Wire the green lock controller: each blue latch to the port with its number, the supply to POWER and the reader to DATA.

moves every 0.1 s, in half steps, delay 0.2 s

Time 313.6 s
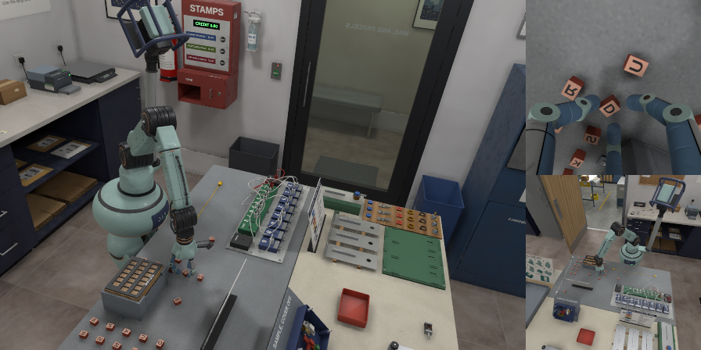C531 R453775518500600500469500405036t500474646i522513647m478513647e423647568

hold
hold
R500518500
R500532500
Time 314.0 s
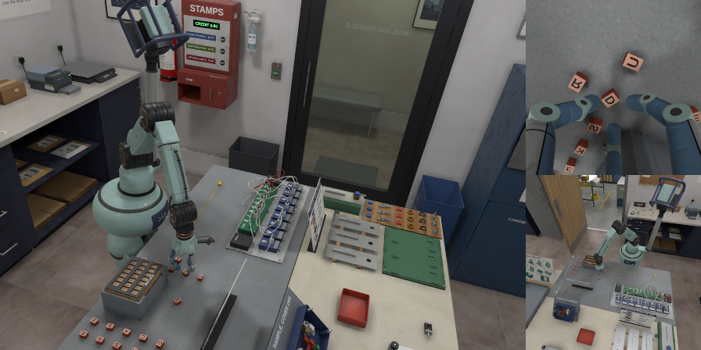C531 R453773518500600500469500405036t500474646i522513647m478513647e423646569

R500536500
R500532500t500505500i495497500m505496500
R500524500t500511500i489494500m510493500
R500514500t500511500m510494500
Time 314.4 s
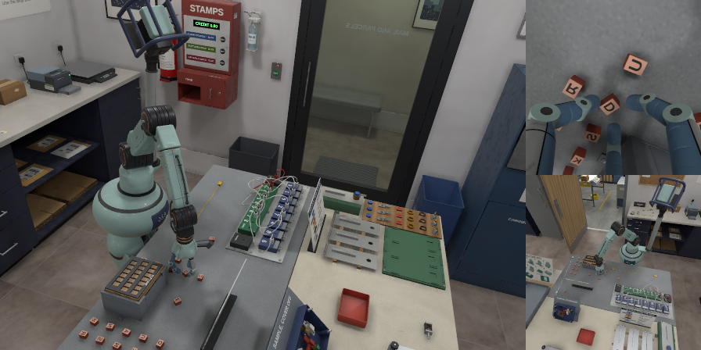C531 R453779518500600500469500405036t500474646i522513647m478513647e425650565

Rt500502500i497498499m503498499
Rt500504498i494496496m507496496
Rt500508496i490494494m511492493
Rt500510495i488493493m512492493
